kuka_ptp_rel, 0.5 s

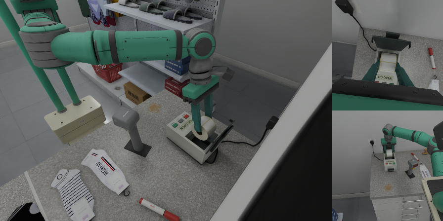R joints 18 97 -93 71 -94 81 54, 812 190 154, 24 0 -97, 0 -100 0, 54. Camera 998 -191 600, -51 52 -69, 71 70 1

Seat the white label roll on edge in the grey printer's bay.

PTP_REL {A1 -0.03, A2 -3.14, A3 -2.20, A4 0.23, A5 -2.41, A6 -3.02, A7 0.76}
GRIP(47.8)
